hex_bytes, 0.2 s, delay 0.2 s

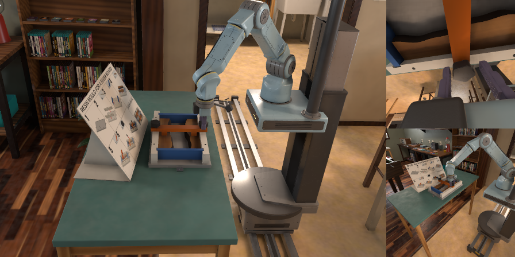R 72 665 1194, 1 100 0, -12 0 99, 50. Base. Camera 1555, 2 49 87, 100 -5 0

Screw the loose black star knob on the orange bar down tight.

7F47F47248008008003D5800800800
